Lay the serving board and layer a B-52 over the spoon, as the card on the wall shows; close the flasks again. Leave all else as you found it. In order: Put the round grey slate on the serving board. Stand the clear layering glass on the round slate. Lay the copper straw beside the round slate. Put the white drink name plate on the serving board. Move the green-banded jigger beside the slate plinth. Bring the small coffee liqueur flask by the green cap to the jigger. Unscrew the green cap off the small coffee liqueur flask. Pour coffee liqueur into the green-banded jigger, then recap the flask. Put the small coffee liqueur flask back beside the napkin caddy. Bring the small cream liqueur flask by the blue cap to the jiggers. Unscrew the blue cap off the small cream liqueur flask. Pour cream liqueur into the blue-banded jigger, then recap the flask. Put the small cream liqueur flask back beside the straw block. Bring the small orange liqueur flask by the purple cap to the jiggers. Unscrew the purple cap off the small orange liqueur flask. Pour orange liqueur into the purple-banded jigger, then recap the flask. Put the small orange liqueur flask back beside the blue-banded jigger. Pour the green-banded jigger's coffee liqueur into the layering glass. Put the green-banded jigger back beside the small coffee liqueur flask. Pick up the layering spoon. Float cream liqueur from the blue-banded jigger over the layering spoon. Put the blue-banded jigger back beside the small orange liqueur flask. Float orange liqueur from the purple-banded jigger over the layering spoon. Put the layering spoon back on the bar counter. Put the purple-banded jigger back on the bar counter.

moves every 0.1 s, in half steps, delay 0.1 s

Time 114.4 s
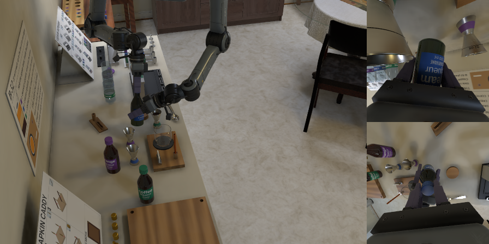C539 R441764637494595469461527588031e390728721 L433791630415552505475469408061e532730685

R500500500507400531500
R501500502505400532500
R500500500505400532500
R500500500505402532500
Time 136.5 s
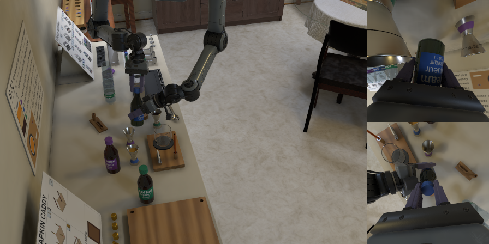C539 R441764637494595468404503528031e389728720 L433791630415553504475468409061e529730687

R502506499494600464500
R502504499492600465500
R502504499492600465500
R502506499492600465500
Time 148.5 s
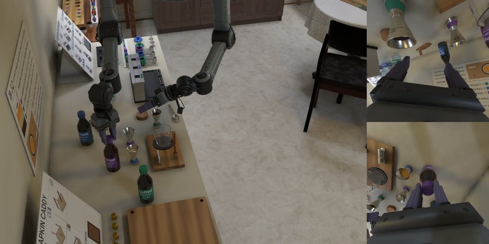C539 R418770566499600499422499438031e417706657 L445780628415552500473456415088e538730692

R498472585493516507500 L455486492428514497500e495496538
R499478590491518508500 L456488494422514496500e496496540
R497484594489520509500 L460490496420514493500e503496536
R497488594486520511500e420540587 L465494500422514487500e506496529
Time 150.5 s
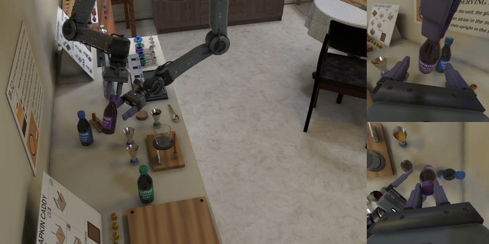C539 R417760617479593469408470475031e370718695 L419780616430517431431509572088e531730682

hold
L488502488e488498484
L476506477e472496466
L459508460e449492451
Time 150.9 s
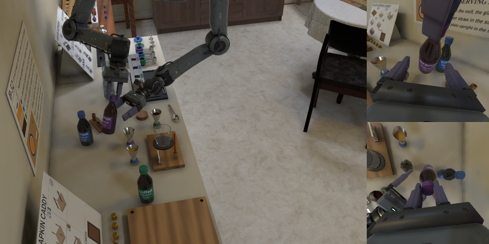C539 R417760617479593469408470475031e370718695 L417780615430517431431508572088e528730678

L450512449e432488455
L456508454
L472506473
L488506488
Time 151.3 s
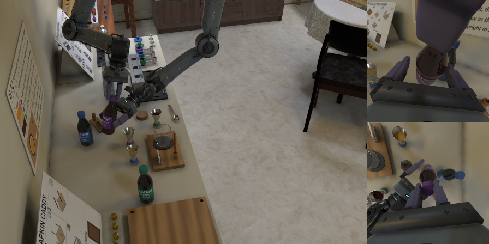C539 R417760617478593469408470475031e370718695 L408782605430517431431508572088e516727671

hold
hold
L500500500500500500460
L500500500500500500460
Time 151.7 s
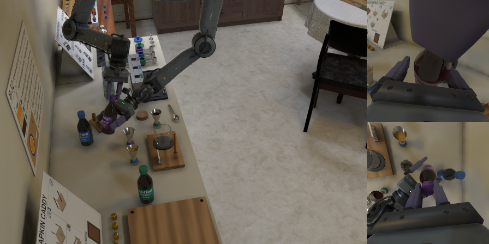C539 R417760617479593469408470475031e370718695 L407782605430517431431508572088e515727671

L500498500500500500460
L500500500500500500460
L500500500500500500471
hold
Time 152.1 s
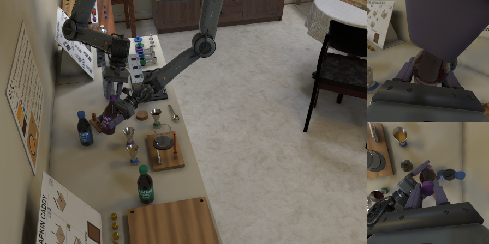C539 R417760617479593468408471475031e371718695 L407782605430517431431508572062e515727671

hold
hold
hold
hold
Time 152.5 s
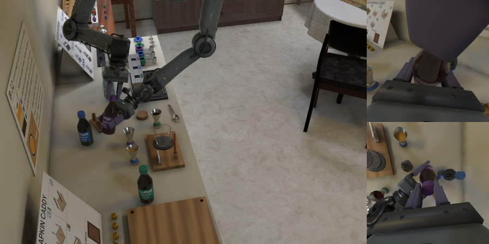C539 R417760617479593468408471475031e371718695 L407782605430517431431508572061e515727671

R497498499505478509500
R497498499512452519500
R496500500517426527500
R497498499521408534500
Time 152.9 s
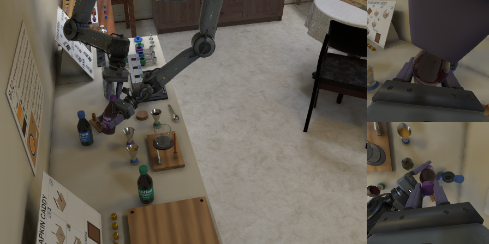C539 R417760617479593468419466453031e372720698 L407782605431517430430508571061e514727671

R497498499522402536500
R497498499522402536500
R498500501520400537500
R496498498520400537500
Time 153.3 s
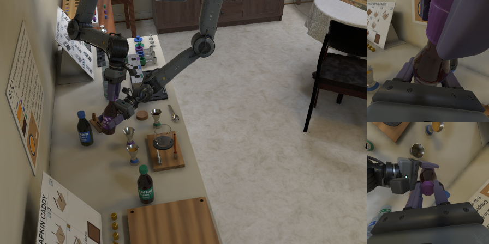C539 R417760617480593469482465408031e374722703 L407782605430516430431509571061e514727671

R496498498520402537500
R496498498520404537500
R497498499520402537500
R497496499521402534500
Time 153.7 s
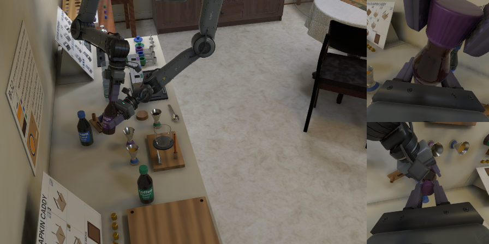C539 R417760617479593469558486419031e377723707 L407782604430517430431509571061e514727671

R497498499521402534500
R499498498521402534500
R499498498521402534500 L500500500
R499498498521402534500
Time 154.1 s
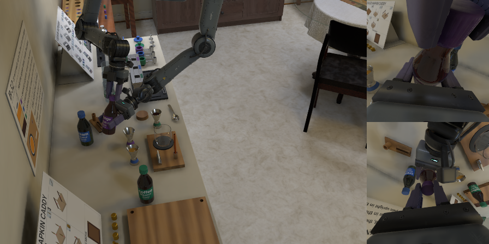C539 R417760617479593469597515481031e381725710 L407782604430517430431509572061e515727671

R499498498521404534500
R500498500521404534500
R500498500521404534500
R500498500521404534500
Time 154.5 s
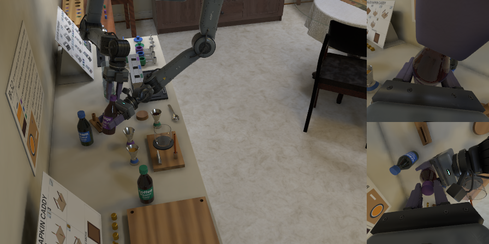C539 R417760617479593469576536554031e386727711 L407782604430517431431508572061e515727671

R500498500521404534500
R500498500521404534500
R498498501521404534500
R497498499522404536500
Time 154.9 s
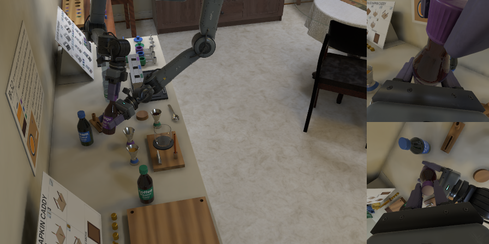C539 R417760617479593468509534594031e391728711 L407782605430516431431508572061e514727671

R499498498522404536500
R500498500522404536500
R498498501522404536500
R498498501521404534500
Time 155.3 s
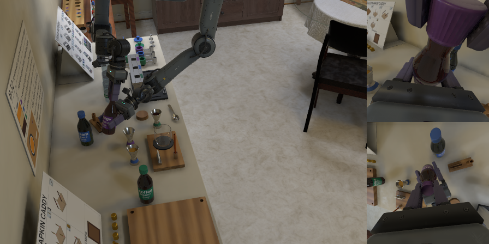C539 R417759617479592468436511576031e398729710 L407782605430516431431508572061e514727671

R498498501521404534500
R498498501522404536500
R498498501522404536500e525502492
R497498499521408534500e507500496
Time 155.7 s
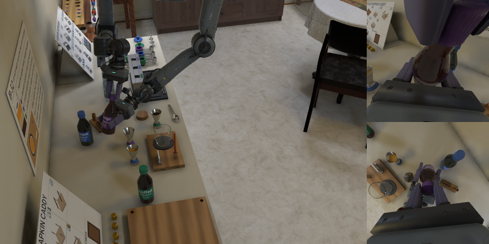C539 R417759617480593468402482511031e405730709 L407782605430516430431508572061e514727671

R497498499518422529500
R497498499514442522500e499500498
R501494502507468515500
R500490504e499500506
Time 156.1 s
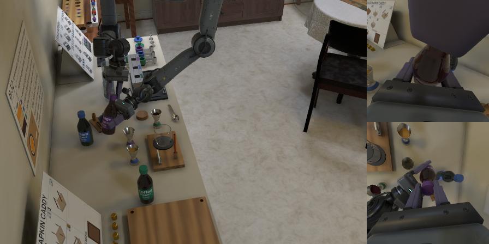C539 R417759617479592468416466458031e406730709 L407783605430518430431509572061e515727671

Re501500506
hold
hold
hold
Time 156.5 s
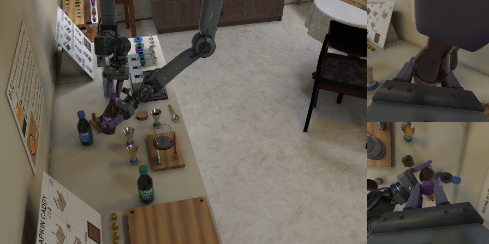C539 R417758618478592468417465457031e406730709 L407783605430517430431509572061e515727671

R503484505
R506470510
R507466512
R508470509 L498500501
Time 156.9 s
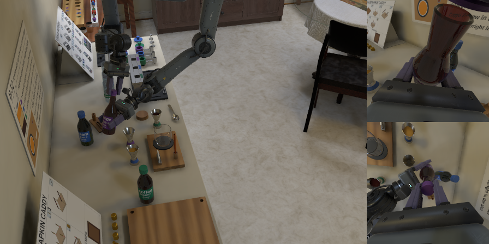C539 R419753620478592468417466457031e413730711 L407783604430517431431508572061e515727671

R503480505 L499504506506500501500
L501512513511498503500
L504524521520498506500
L503530528527498509500
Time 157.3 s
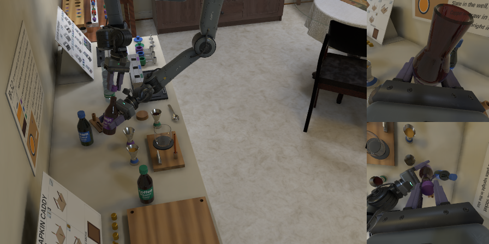C539 R419750620478592468417465457031e415730712 L407786607430522432430500571061e515728673

L506532529530498510500
L505528527532498511500
L502524522535498511500
L502518518533498512500
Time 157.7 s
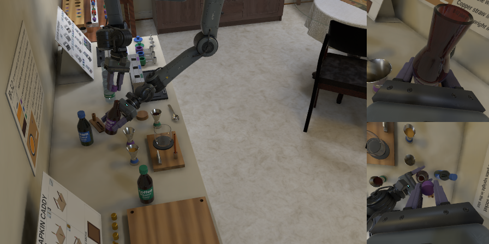C539 R419750620478592468417466457031e415730712 L408792613429532437430476567061e518729676

L501514513532498511500
L502512511532498511500
L500508507533500512500
L499504506533500512500
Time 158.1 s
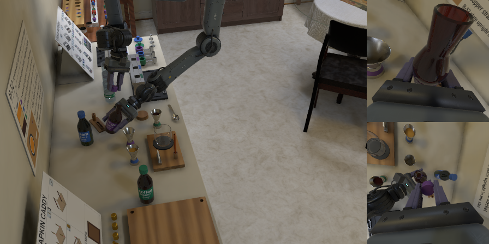C539 R419750620478592468417465457031e415730712 L408795616426541446432454557061e521729676

L499502503533498512500
R502502499 L499500503533498512500
R503510493500496504500 L501500502532498511500
R504522483502492511500 L501498502532500511500
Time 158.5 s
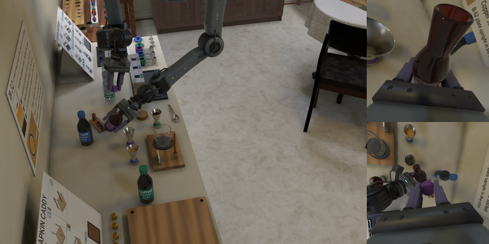C539 R420751620477592468418464456031e413730711 L408796617423546456437435542061e523729675

R500540469506488522500 L502500503533500512500
R499558456510482531500 L505502504532498513500
R489566448517476539500e426476407 L505506509532500513500
R482568448525476541500e447468399 L506508513531500512500
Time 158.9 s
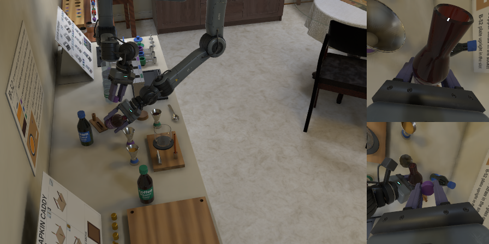C539 R419763611460587471434451442031e399727695 L409797618419548468444421523061e525729674

R487564452530478538500 L506508510521500508500
R494554459530480533500 L505506509512500504500
R499538472524486523500 L503502505507500503500
R501522483516492514500 L500500500
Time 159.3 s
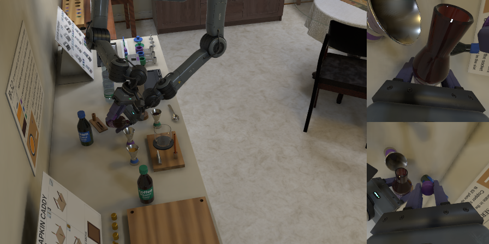C539 R417775602442579482457451424031e399720675 L410798620416548473447416514061e525729673

R503512493
R502504499503500501500
hold
hold
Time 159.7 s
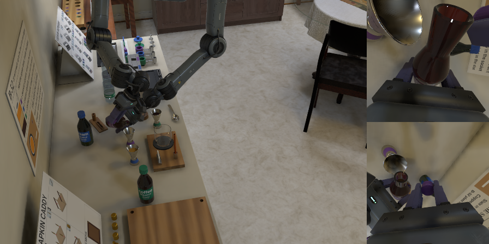C539 R417776601440579484459453422031e401718673 L410798620416548473448416514061e525729673

hold
hold
L498494504505500504500
L494490506512500509500
L494488506516500514500
